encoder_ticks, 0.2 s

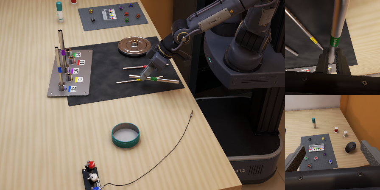R joints 35 -45 17 121 26 34 136, 356 -292 330, 91 -6 -40, -1 -99 12, 110. L joints 55 13 41 112 -33 22 -14, 497 351 55, 57 -4 -82, 24 96 12, 13. Torso joints 370. Camera 599 1550 945, -6 -77 -63, -100 8 0
2451,1540,2238,3419,2348,2440,3593,110,2669,2201,2509,3318,1676,2301,1893,13,370

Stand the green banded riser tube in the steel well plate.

2451,1540,2238,3420,2349,2439,3593,110,2578,2228,2501,3290,1540,2313,1833,0,370
